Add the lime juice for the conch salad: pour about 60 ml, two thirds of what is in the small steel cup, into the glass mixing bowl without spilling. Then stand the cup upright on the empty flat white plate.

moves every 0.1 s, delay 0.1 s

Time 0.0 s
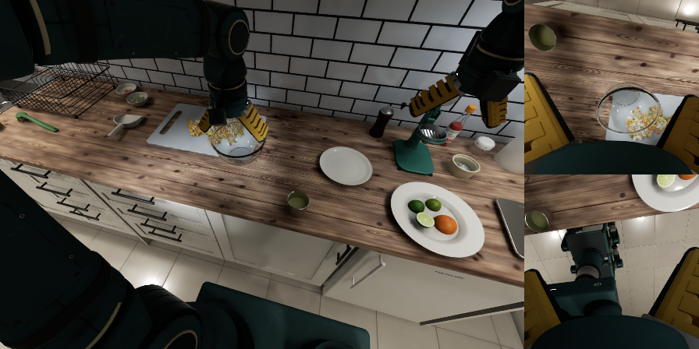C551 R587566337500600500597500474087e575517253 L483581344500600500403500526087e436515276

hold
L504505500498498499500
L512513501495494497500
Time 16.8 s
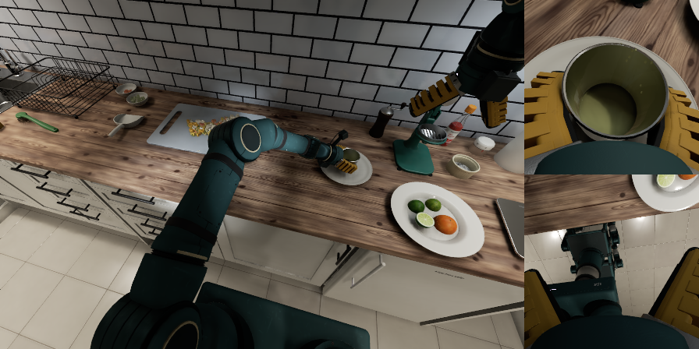C551 R587566337500600500597500474087e575517253 L580656393587548514515500401061e484586342

hold
hold
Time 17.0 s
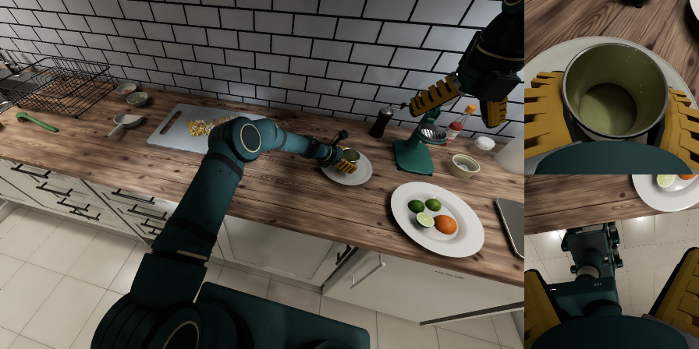C551 R587566337500600500597500474087e575517253 L580656393587548514515500401061e484586342

hold
hold
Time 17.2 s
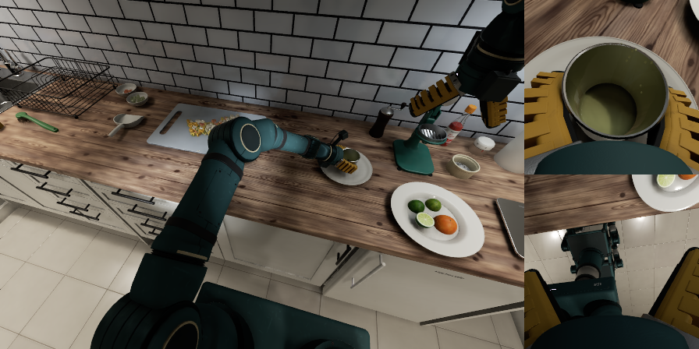C551 R587566337500600500597500474087e575517253 L580656393587548514515500401076e484586342

hold
L498497499
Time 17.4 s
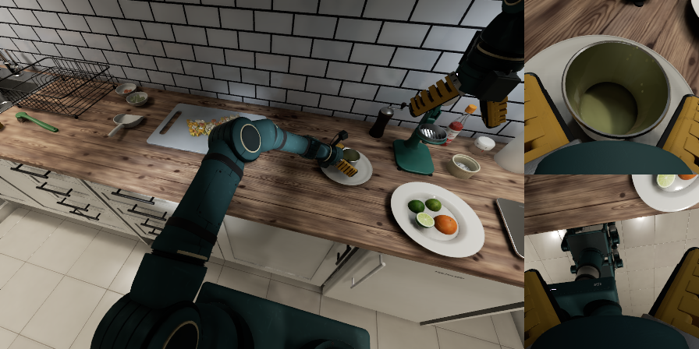C551 R587566337500600500597500474087e575517253 L580656393587548514515500401087e484586342

L493494499
L486486498
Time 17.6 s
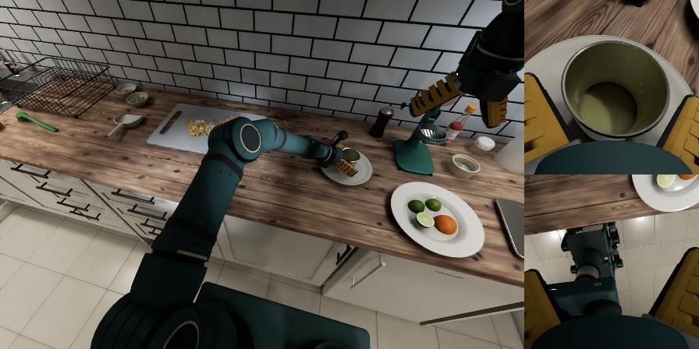C551 R587566337500600500597500474087e575517253 L580656393587548513515500401087e482585342

L479477497
L476467497
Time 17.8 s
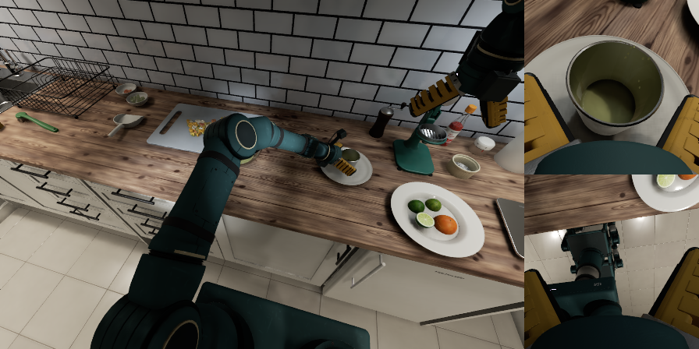C551 R587566337500600500597500474087e575517253 L576652392587548514515500401087e478580342

L476462496
L478460496
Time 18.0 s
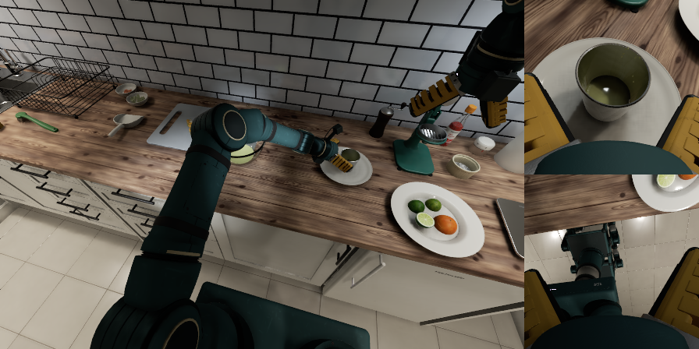C551 R587566337500600500597500474087e575517253 L571645392587548514516500401087e473572341

L480460497
L483465498
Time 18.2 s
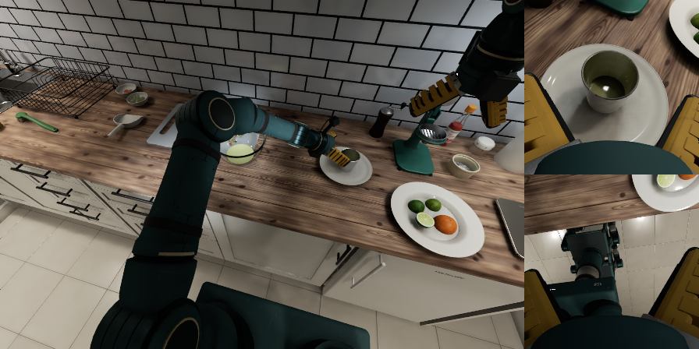C551 R587566337500600500597500474087e575517253 L566636391587548514516500401087e469565338

L488473498
L494485499
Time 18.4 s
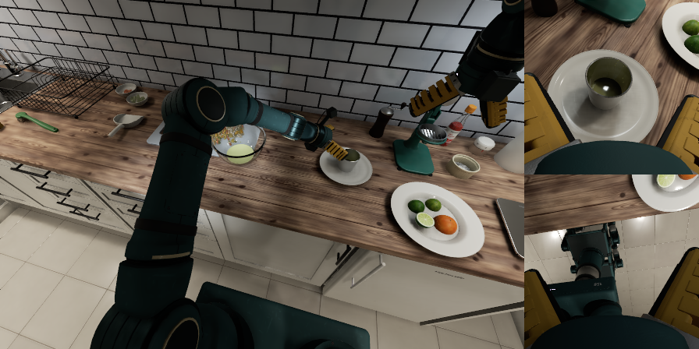C551 R587566337500600500597500474087e575517253 L563629391587548514516500401087e467559336

hold
L500499500
